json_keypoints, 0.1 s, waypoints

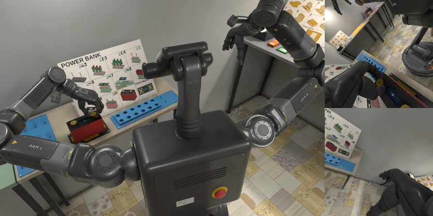R 359 -298 339, 0 0 -100, 100 0 0, 96, tips 15 -12 123, 21 106 124, 4 106 125, -13 107 122, -28 104 102. L 438 283 103, 1 1 -100, 10 100 1, 16, tips 15 -31 124, 24 -61 125, 6 -64 125, -10 -43 56, -22 -42 51. Base. Camera -308 160 761, 71 -18 -67, -27 -96 -2
{"right": {"points": [359.3, -298.0, 459.3, 301.1, -297.9, 339.4, 417.1, -297.8, 339.2], "thumb": [14.9, -12.0, 123.1], "index": [21.1, 105.7, 124.2], "middle": [4.0, 106.3, 125.3], "ring": [-12.5, 106.7, 121.6], "little": [-28.1, 104.4, 102.2]}, "left": {"points": [437.3, 281.9, 223.4, 439.7, 301.2, 103.6, 436.2, 265.0, 103.2], "thumb": [15.5, -31.1, 124.0], "index": [23.5, -61.1, 125.1], "middle": [5.9, -64.0, 124.5], "ring": [-10.1, -42.5, 55.8], "little": [-21.8, -41.9, 50.9]}, "base": [0.0, 0.0, 0.000]}

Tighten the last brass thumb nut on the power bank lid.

{"right": {"points": [359.4, -298.7, 459.3, 301.2, -298.6, 339.4, 417.2, -298.6, 339.2]}, "left": {"points": [438.6, 281.2, 223.9, 444.8, 290.1, 104.0, 432.6, 273.5, 103.9], "thumb": [13.5, -46.6, 118.5], "index": [22.6, -54.0, 122.7], "middle": [6.0, -56.5, 121.5], "ring": [-10.3, -42.7, 55.7], "little": [-21.4, -41.9, 50.9]}, "base": [0.1, -0.6, 0.000]}
